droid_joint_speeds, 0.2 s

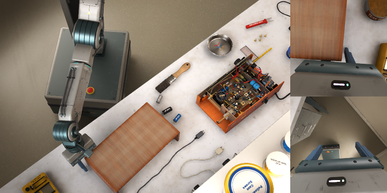R joints 46 0 67 0 -113 0, 724 -240 174, 0 0 -100, 0 -100 0, 110. L joints 50 -5 32 -22 -70 59, 804 237 26, 23 29 -93, 77 -64 -1, 38. Torso joints 885. Camera 1223 530 1474, -44 -7 -89, -10 99 -3

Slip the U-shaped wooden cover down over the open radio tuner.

[0.00, 0.00, -0.01, 0.00, 0.00, 0.00, 0.00, 0.01, 0.01, -0.02, 0.00, 0.00, 0.00, 1.00, 0.000]
